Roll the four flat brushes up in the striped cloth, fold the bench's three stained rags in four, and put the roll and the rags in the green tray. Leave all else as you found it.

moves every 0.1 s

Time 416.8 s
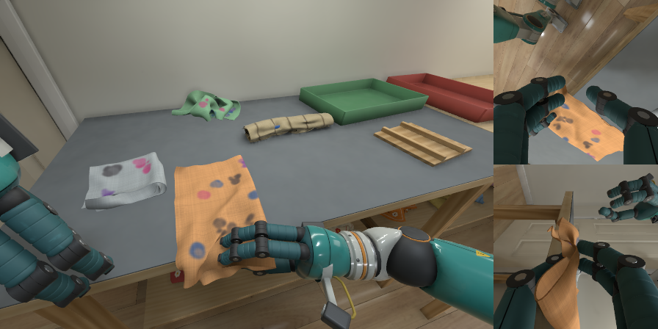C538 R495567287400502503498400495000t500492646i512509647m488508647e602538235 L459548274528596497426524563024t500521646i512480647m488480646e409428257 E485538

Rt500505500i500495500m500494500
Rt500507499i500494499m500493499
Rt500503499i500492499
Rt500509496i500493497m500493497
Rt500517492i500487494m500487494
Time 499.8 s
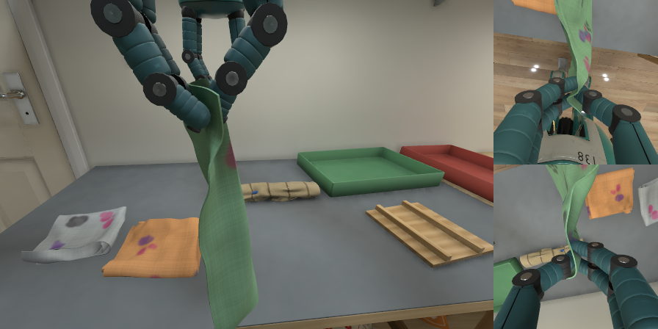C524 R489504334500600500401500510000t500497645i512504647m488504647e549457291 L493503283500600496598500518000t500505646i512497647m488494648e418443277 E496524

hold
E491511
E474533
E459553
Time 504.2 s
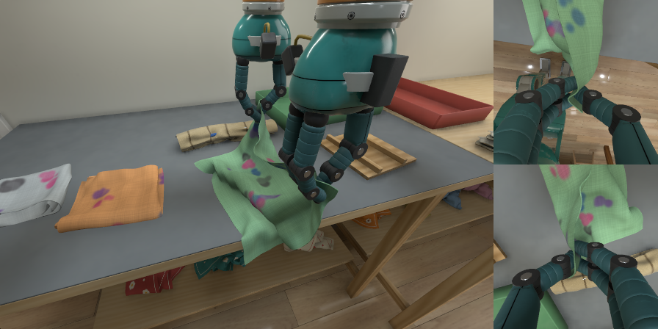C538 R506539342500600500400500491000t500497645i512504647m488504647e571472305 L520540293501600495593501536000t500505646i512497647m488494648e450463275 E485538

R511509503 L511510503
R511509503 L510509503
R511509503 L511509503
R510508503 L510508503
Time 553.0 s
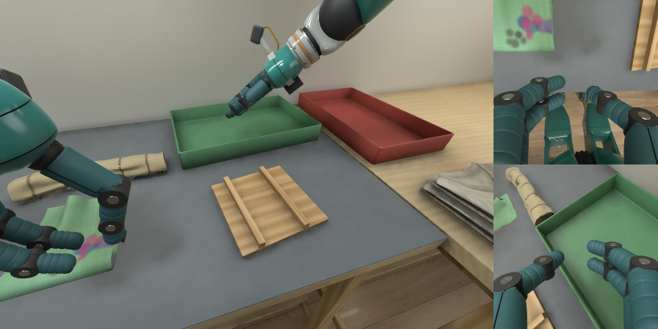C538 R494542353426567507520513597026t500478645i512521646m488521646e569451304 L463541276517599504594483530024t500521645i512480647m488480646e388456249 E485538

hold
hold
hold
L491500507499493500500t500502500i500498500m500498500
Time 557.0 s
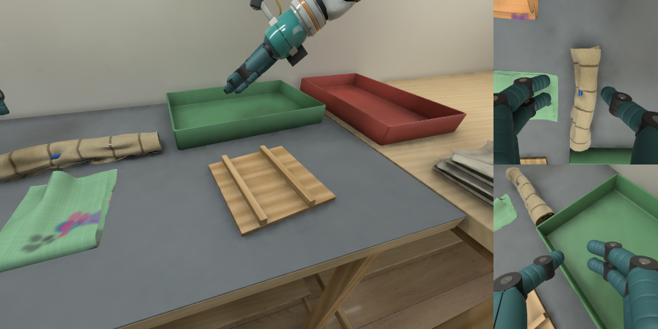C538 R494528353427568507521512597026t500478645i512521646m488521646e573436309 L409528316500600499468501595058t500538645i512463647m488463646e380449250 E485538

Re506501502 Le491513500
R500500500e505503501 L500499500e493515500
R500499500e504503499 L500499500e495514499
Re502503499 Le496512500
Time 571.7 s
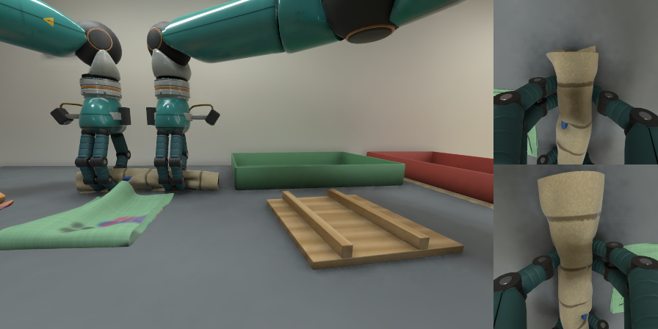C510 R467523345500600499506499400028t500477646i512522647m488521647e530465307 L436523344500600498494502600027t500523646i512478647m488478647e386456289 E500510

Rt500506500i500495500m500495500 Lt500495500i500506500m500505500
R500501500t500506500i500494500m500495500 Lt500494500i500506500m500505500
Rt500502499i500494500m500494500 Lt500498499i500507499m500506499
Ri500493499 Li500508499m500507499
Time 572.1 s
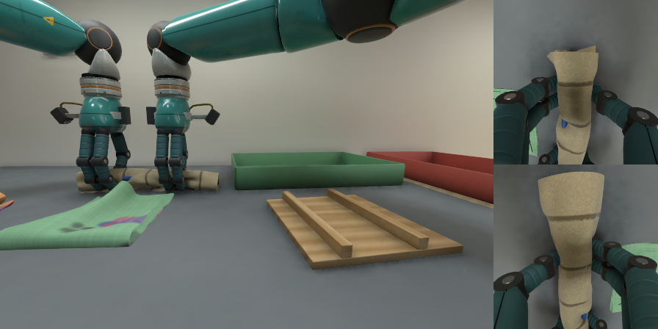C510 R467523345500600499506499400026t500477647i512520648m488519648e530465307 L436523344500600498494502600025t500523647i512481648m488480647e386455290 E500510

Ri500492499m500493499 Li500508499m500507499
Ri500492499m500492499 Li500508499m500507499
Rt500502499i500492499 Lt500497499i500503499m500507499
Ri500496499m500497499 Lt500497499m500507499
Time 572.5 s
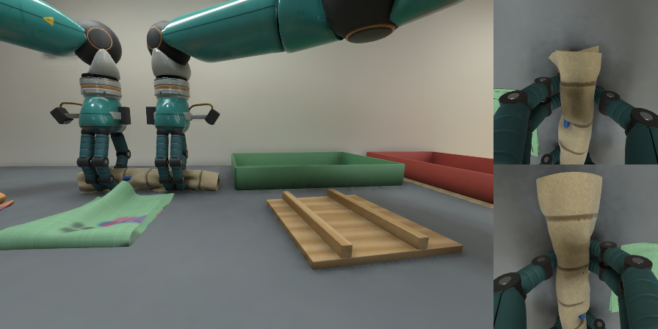C510 R467523345500600499506499400025t500475646i512517648m488516648e530465307 L436523344500600498494502600025t500525646i512483648m488482648e386455290 E500510

Rt500507498i500494498m500495498 Li500505498m500503499
Rt500508498m500495498 Lt500493498i500507498m500505498
Rt500508498i500494498 Lt500492498i500507498m500506498
hold
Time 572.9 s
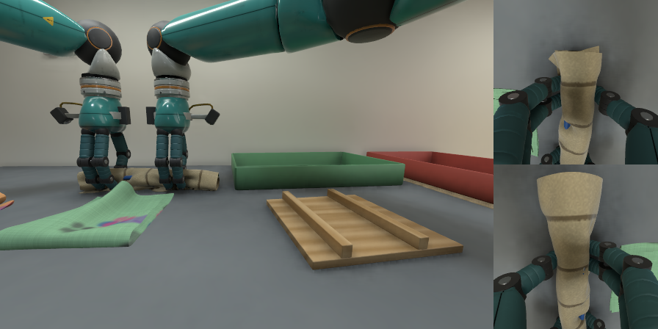C510 R467523345500600499506499400023t500476646i512516648m488516647e530465307 L436523344500600498494502600025t500525646i512484647m488483647e386455290 E500510

hold
hold
hold
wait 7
R500498501 L500498500
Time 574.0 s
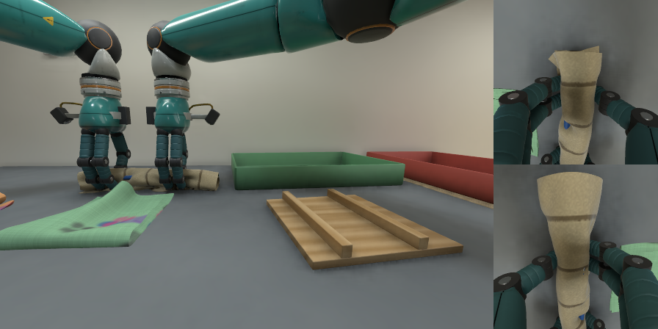C510 R467523345500600499506499400023t500476646i512516648m488516647e530465307 L436523344500600498494502600025t500525646i512484647m488483647e386455290 E500510

R500495501 L500495500
R500493500i500495498 L500493501
R500492500e498493500 L500492501i500505498
R500491500t500504499m500496499e497491500 L500491500t500496499i500504499m500504499
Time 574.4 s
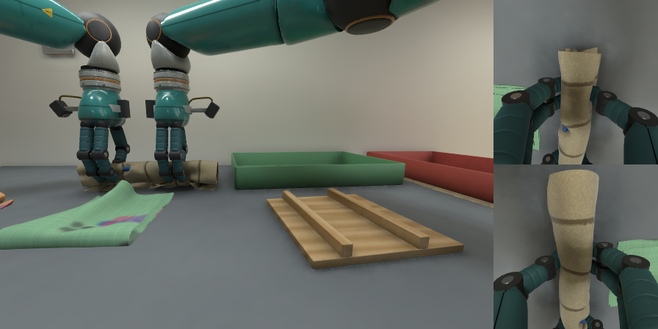C510 R467520346500600499506499400015t500480645i512512646m488514647e530462306 L436519344500600498494502600017t500521645i512488646m488486647e386454289 E500510

R500491500 L500492500
R500492500 L500492500
R501492500i500498500m500497499 L500492500t500496499i500504499
R501492500 L500492500
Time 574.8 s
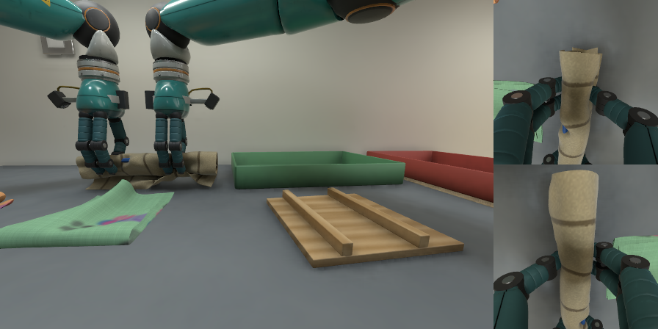C510 R467516345500600499506499400014t500481645i512511646m488512646e530460306 L436516344500600498494502600016t500521645i512488647m488486647e386453289 E500510

R501492500 L501492500
R502490501i500498499 L502490500m500503499
R503488502t500503499 L503489501501500500500
R504487502501500500500 L504488502e503493501
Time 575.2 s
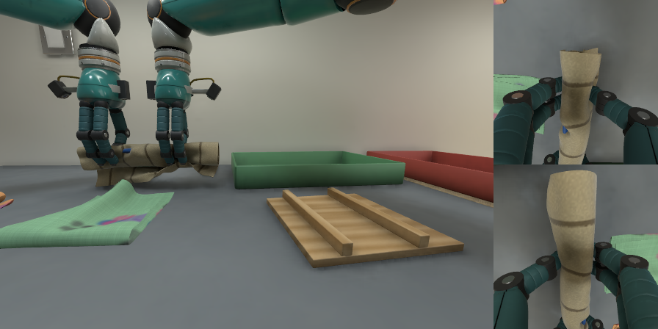C510 R468511346500600499506499400013t500481645i512511646m488512646e530458306 L437511344500600499494501600016t500520645i512488647m488487647e387452289 E500510

R505487501 L505488502e504491501
R505488501 L505488502501500500500e504494502
R504488502501500500500 L504488502
R504487502 L504487502501500500500
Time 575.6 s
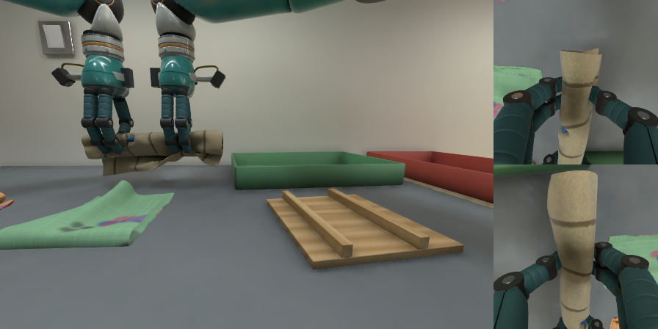C510 R470506347500600500506500400013t500482644i512511646m488512646e532455306 L439506345500600500494500600016t500520645i512488647m488487647e388449289 E500510

R504487501 L504488501
R505488501 L505488501
R505488502501500500500 L505488502501500500500
R504488502 L504488502
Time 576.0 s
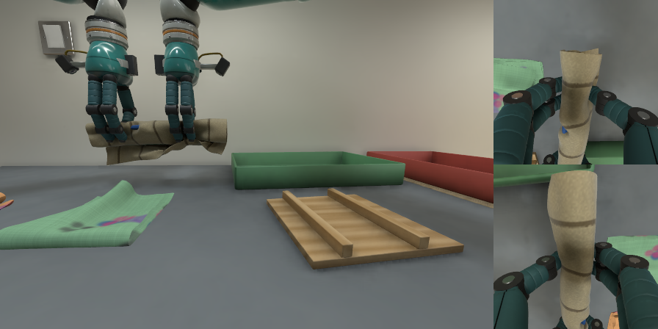C510 R472501347500600501506501400013t500482644i512511646m488512646e534452306 L441501346500600502494498600016t500520645i512488647m488487646e390447290 E500510

R504488502501500500500 L504488502
R503492501
L501498500
hold
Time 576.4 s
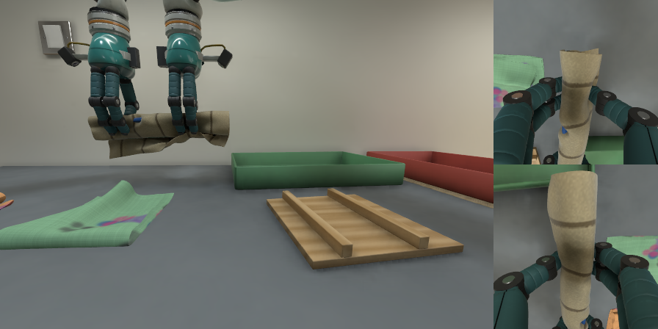C510 R473498348500600502506502400013t500482644i512511646m488512646e535450306 L442498346500600502494498600016t500520645i512488647m488487646e391446291 E500510

hold
hold
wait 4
R509500503501500500500 L509500504502500500500
R519500507503499500500 L519500507503500500500
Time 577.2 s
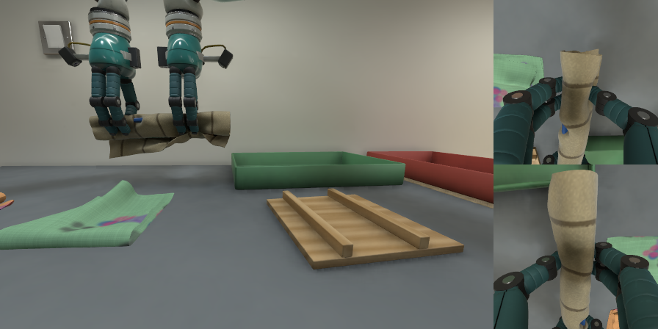C510 R474498348500600502506502400012t500482644i512511646m488512646e536451307 L443498347500600503494497600015t500520645i512488647m488487646e392446291 E500510

R524500509503499500500 L524500508503500500500m500503499
R523500508503500500500e524497504 L523500508503499500500
R522500508503500501500e524496504 L522499508503499500500
R522500508503500501500 L522499508503500501500
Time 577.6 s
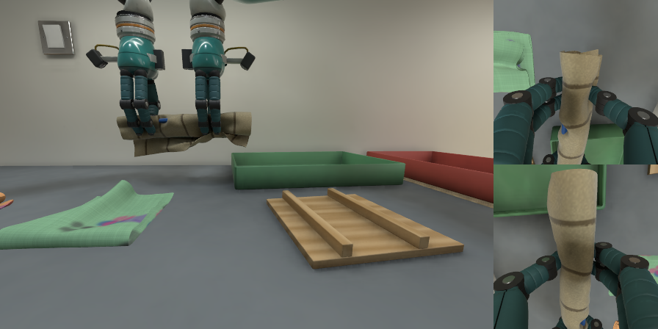C510 R484498352499600507507508401012t500482644i512511646m488512646e548450309 L453498350499600507493493600015t500520645i512489647m488487646e398446296 E500510

R523500508503500500500 L523500508504500501500
R522500509503499500500 L522501508504499500500t500496499
R521499509503499500500 L522500508503499500500
R522500508503500500500 L522500507503500500500
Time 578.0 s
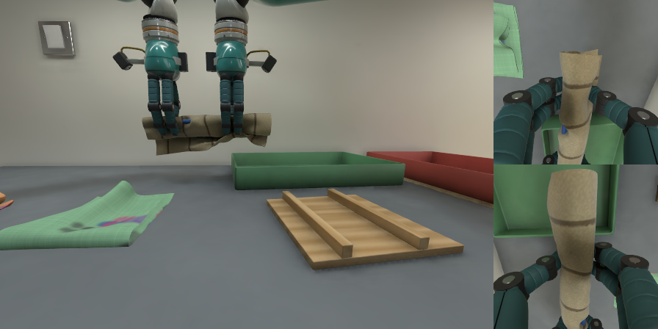C510 R494498356499599512508512401012t500482644i512511646m488512646e557450309 L463498354499599512493488599015t500520645i512489647m488487646e405446300 E500510

R523500508503500500500 L522500507503500500500e517496507
R522500508503500500500 L522500508503500500500
R522500508503499500500 L522499508503500500500
R522500508503499501500 L522500507503499500500
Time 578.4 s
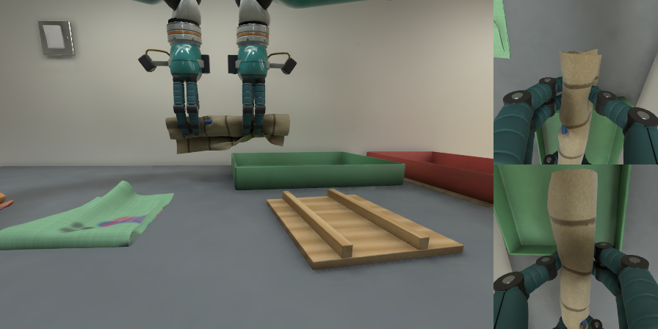C510 R503498360499599517508517402012t500482644i512511646m488512646e566450309 L473498357498599517493483598015t500520645i512488647m488487646e413445304 E500510

R522500508503500501500 L523500507504499500500
R522500508503500500500e517497497 L523500508504500500500
R522499509503500500500 L522500508503500500500
R521499509503500500500 L522500508503500500500
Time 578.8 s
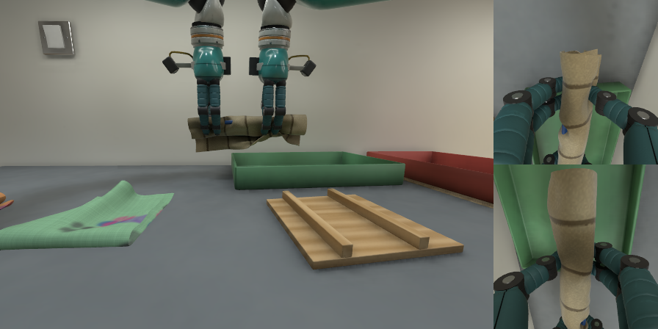C510 R513498363498598521508521403012t500482644i512511646m488512646e575450308 L482498361498598521492478597015t500520645i512488647m488487646e422445306 E500510

R522500508503499500500 L522500507503500500500
R522500508503499500500 L522500507503499500500
R522500508503500500500 L522500508504499500500
R522500508503500500500 L522500508504500500500
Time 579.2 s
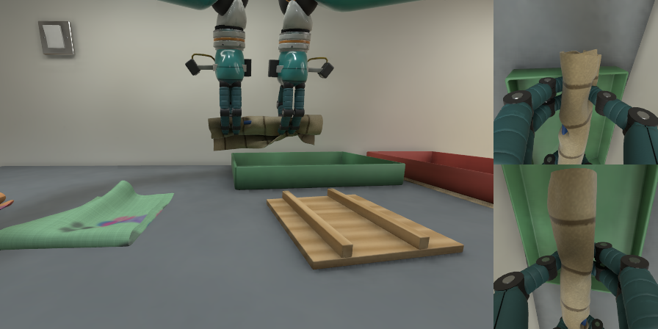C510 R523498367498597526509526404012t500482644i512511646m488512646e582451306 L492498364498596526491474596015t500520645i512489647m488487646e431446308 E500510

R522500508503500501500 L522500508503500500500
R522500508503499501500 L523500508503500501500
R522500508503499500500 L523500507503500501500
R522499509503500500500e514497493 L522500507503499500500
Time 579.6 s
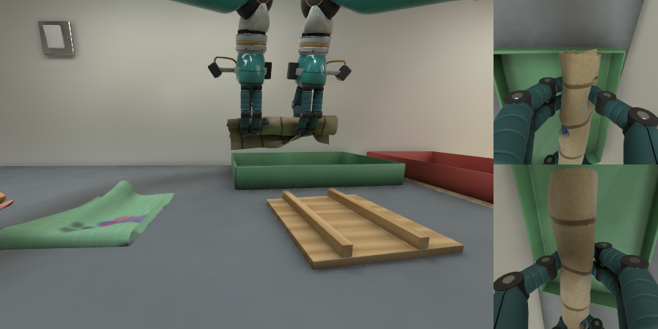C510 R533498371497595530510530405012t500482644i512511646m488512646e589452303 L502498368497595530492470595015t500520645i512488647m488487646e441446309 E500510

R521500509503500500500 L522500508504499500500
R520500508503500500500 L521501507
R513506504502500500500t500502500 L513506504502500500500t500496499
R504511501 L504511502m500503499
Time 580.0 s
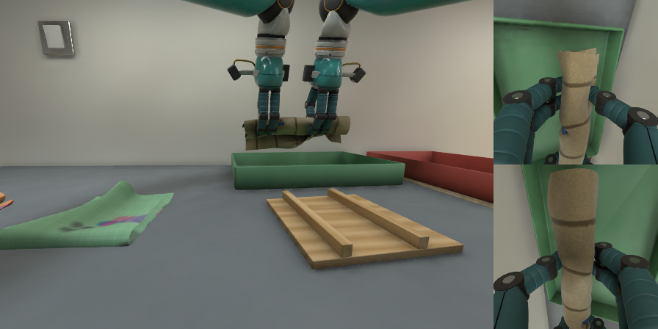C510 R541499374497594534510534406012t500482644i512511646m488512646e594452301 L510499371496594534491466593015t500520645i512488647m488487646e450448309 E500510

R499513500 L499514500
R499513500i500498500 L499513500
R500514500t500503499m500497499 L500513500i500504499
R501514500 L500514500
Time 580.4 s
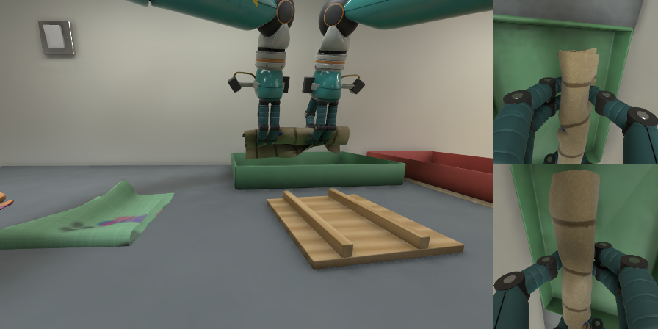C510 R541505374497594534510534406012t500482645i512510646m488512646e595455301 L510505371497594535491465593014t500520645i512488647m488488646e450450310 E500510

R500513500 L500514500
R500512500 L500512500t500497499i500503499m500502500
R500508500 L500507500
hold
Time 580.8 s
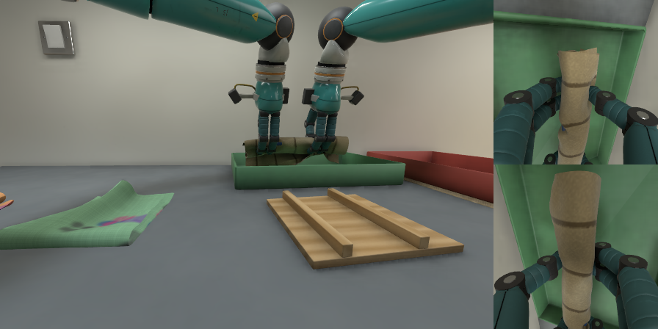C510 R541510374497594534510534406011t500483645i512510646m488512646e595457301 L510510371497594535491465593014t500520645i512489647m488488647e449453310 E500510

hold
hold
Li500504499
hold
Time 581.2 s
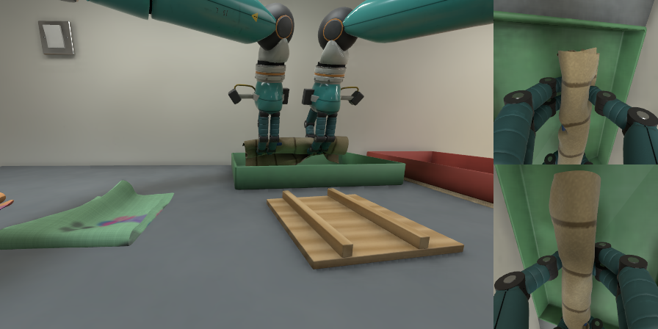C510 R541510374497594534510534406011t500483645i512510646m488512646e595457301 L510510371497594535491465593014t500520645i512489647m488488647e449453310 E500510

hold
hold
hold
hold
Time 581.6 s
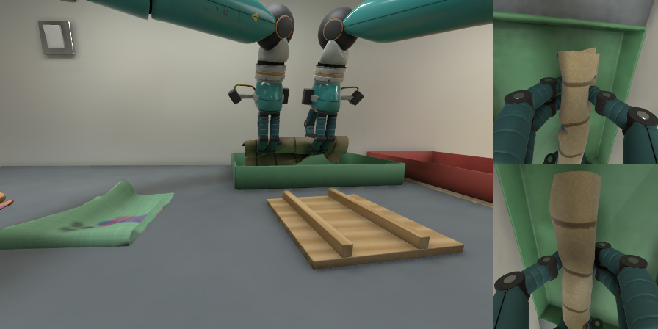C510 R541510374497594534510534406011t500483645i512510646m488512646e595457301 L510510371497594535491465593014t500520645i512489647m488488647e449453310 E500510

hold
hold
hold
hold
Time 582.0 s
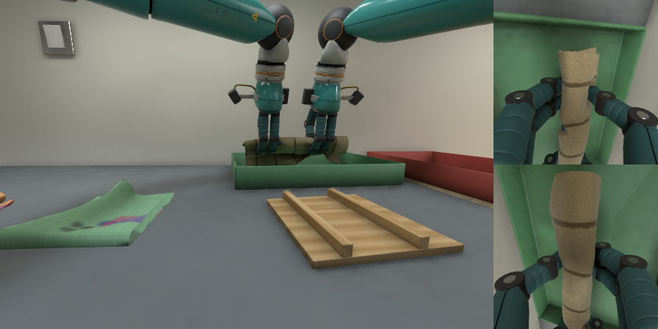C510 R541510374497594534510534406011t500483645i512510646m488512646e595457301 L510510371497594535491465593014t500519645i512489647m488488647e449453310 E500510

Lm500502499
hold
hold
hold
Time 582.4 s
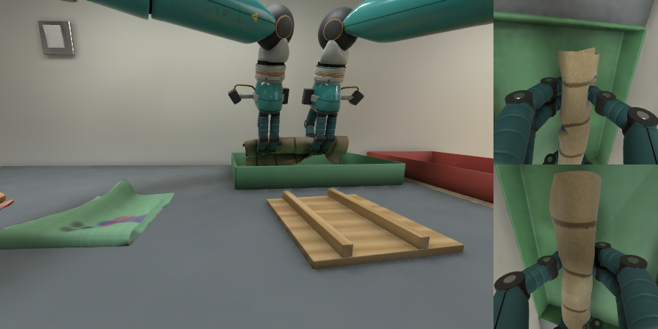C510 R541510374497594534510534406011t500483645i512510646m488512646e595457301 L510510371497594535491465593013t500519645i512489647m488488646e449453310 E500510

hold
Lt500497499
hold
hold
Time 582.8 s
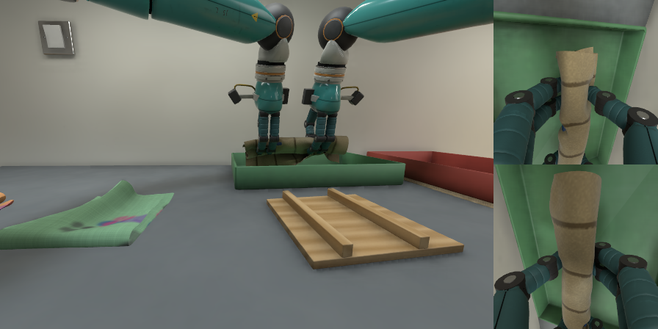C510 R541510374497594534510534406010t500483645i512510646m488511646e595457301 L510510371497594535491465593013t500519645i512489647m488488646e449453310 E500510

hold
hold
hold
hold
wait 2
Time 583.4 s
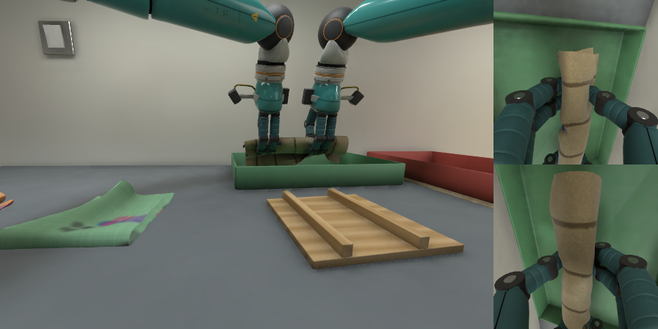C510 R541510374497594534510534406010t500483644i512510646m488511646e595457301 L510510371497594535491465593013t500519645i512490647m488488646e449453310 E500510

hold
hold
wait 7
R500502503 L500502503
R500504506 L500504506
